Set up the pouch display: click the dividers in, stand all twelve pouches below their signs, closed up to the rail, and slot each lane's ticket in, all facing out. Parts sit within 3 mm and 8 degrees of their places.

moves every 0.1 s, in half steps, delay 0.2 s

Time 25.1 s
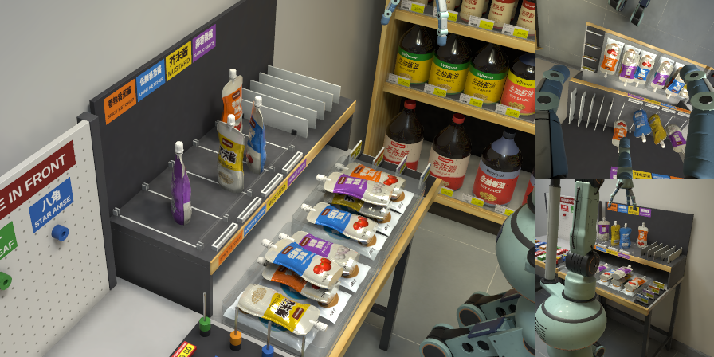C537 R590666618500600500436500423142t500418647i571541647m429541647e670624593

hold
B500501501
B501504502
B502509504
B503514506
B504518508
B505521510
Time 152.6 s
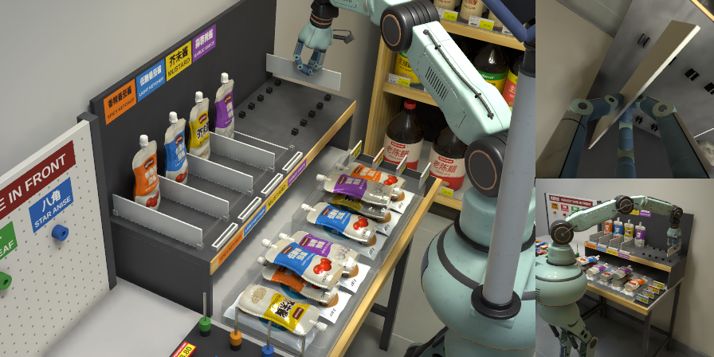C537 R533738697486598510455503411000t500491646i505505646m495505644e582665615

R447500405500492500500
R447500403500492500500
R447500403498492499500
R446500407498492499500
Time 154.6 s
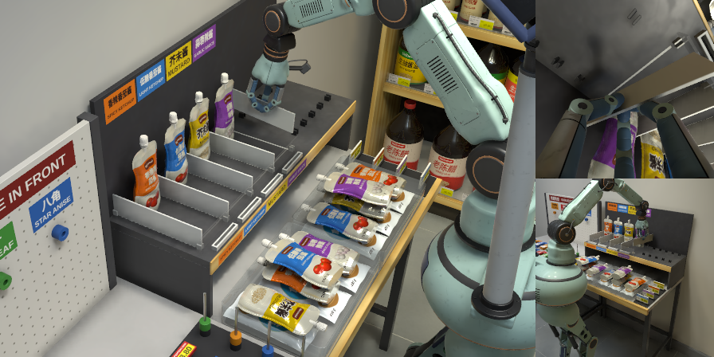C537 R504737642484598506481503402000t500491646i501507645m493502645e571638585

R496504502502474501500
R496502502500480500500i475473469
Ri478472471
R496502502499494502500i478471471
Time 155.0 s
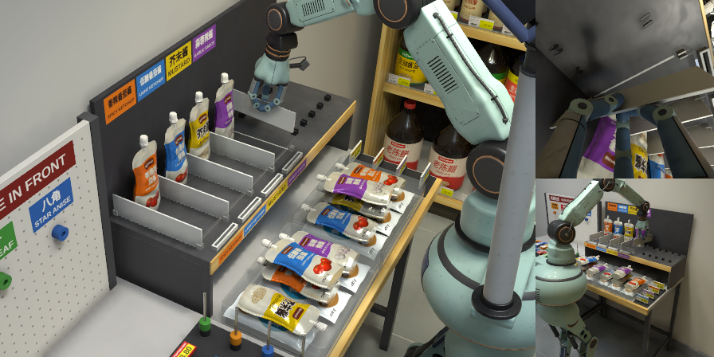C537 R504737642482598504499504400002t500490646i496509642m492501645e571639586

Ri479471471
Rt499531477
Rt499531477i480470471
Rt499531477
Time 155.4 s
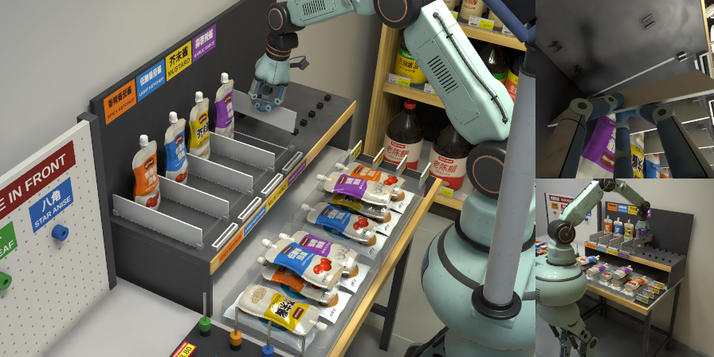C537 R504737642482598503502503400002t500490646i496509642m492500644e571639586

R494502501504490498500t499532477
R496504499520464492500t499532477i480470472
R497506498530444489500t498532477i481469472
R494504498522456494500t498533476
R497500500496508502500t498534475i484469474
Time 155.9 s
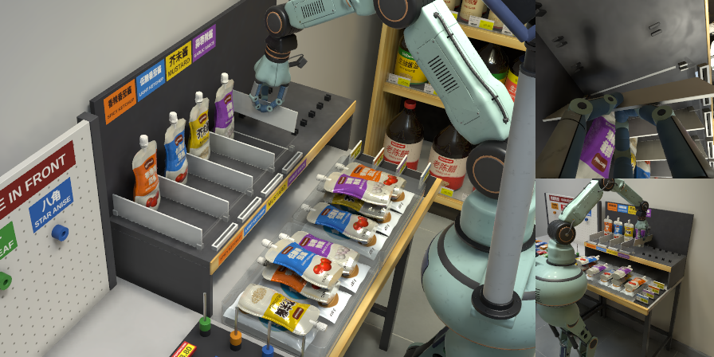C537 R505738642485598509518512402003t500489647i495508642m492499644e571638585

Rt498534474i485469475
Rt498534474i485470475m536487468
Rt498534475m536486467
Rt498534474
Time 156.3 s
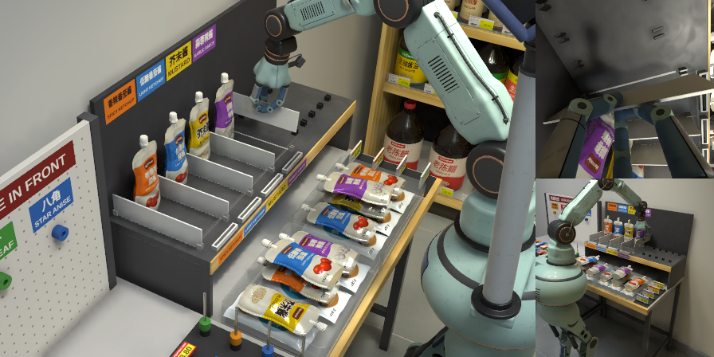C537 R505738642485598510519513403003t500489647i496506642m491499644e571637584

Rt497534474i485469475
Rt497534474i486469475
R500504500t497534474i486469476
R503512500t497534473i487469476
R503520500t497534474
R502526501t497534474i487469477m536486466
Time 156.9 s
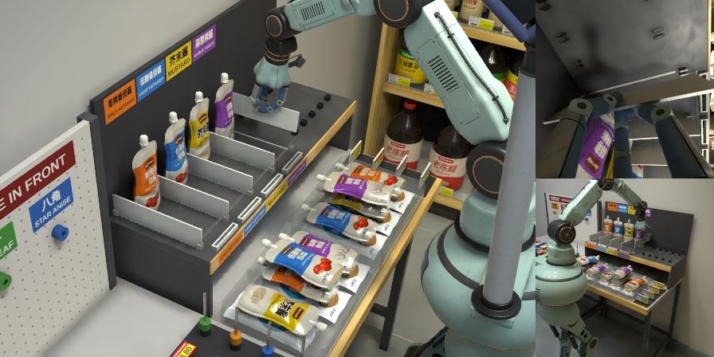C537 R505738642485598510519513403002t500489647i496506642m491498645e571637584

R500528497500504500500t497534474i488469477
R497526493500510500500t497534473i488468477
R495516489500516500500t496535473
R494508488500520500500t496535473i489468478
